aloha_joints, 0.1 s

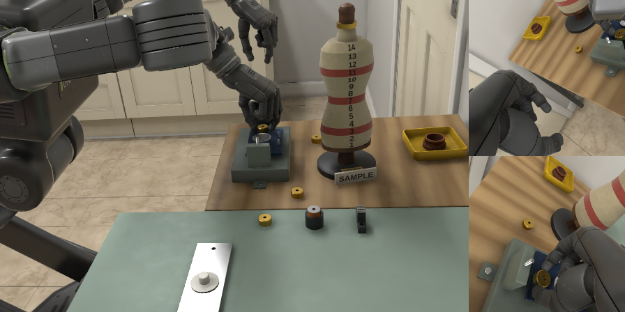R joints 108 8 -106 108 59 -88 115, 465 36 58, 0 0 -100, 98 -19 0, 11, tips 15 29 124, 16 65 125, 7 44 69, -10 40 61, -21 39 56. L joints 112 74 -96 126 82 -59 25, 449 245 138, 0 0 -100, -86 51 0, 18, tips 15 -24 125, 16 -70 126, 6 -44 74, -10 -41 66, -22 -39 60. Torso joints 184. Base. Camera 559 -919 518, -15 86 -48, 99 11 -10
[1.947, 1.295, -1.671, 2.194, 1.425, -1.026, 0.431, 0.19, 0.015, -0.024, 0.125, 0.016, -0.070, 0.126, 0.006, -0.044, 0.074, -0.010, -0.041, 0.066, -0.022, -0.039, 0.060, 1.885, 0.144, -1.850, 1.887, 1.034, -1.529, 2.001, 0.11, 0.015, 0.029, 0.124, 0.016, 0.065, 0.125, 0.007, 0.044, 0.069, -0.010, 0.040, 0.061, -0.021, 0.039, 0.056, 0.184, 0.000, 0.000, 0.000]

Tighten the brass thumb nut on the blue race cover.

[1.948, 1.296, -1.671, 2.193, 1.426, -1.027, 0.429, 0.19, 0.015, -0.024, 0.125, 0.015, -0.070, 0.126, 0.006, -0.044, 0.074, -0.010, -0.041, 0.066, -0.021, -0.039, 0.060, 1.911, 0.318, -1.888, 1.985, 0.945, -1.140, 1.502, 0.10, 0.014, 0.030, 0.124, 0.016, 0.065, 0.125, 0.007, 0.044, 0.069, -0.010, 0.040, 0.061, -0.021, 0.039, 0.055, 0.184, 0.000, 0.000, 0.000]
